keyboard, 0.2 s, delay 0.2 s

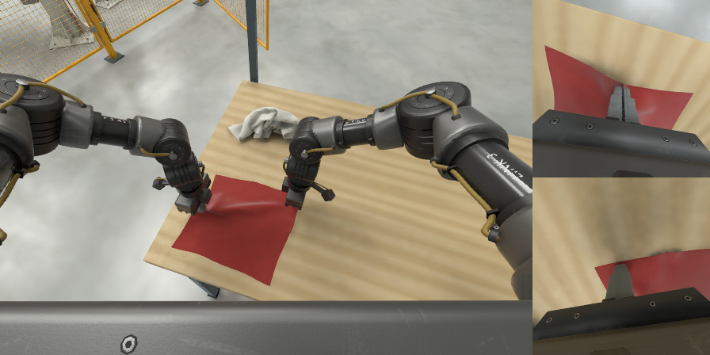R 90 731 363, 0 100 0, -31 0 -95, 0. L -195 715 339, 0 100 0, 30 0 95, 2. Base. Head 0 58. Camera 746, 0 85 53, 100 0 0

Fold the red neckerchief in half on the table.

R> a3 r10 s10 z15 L> x2
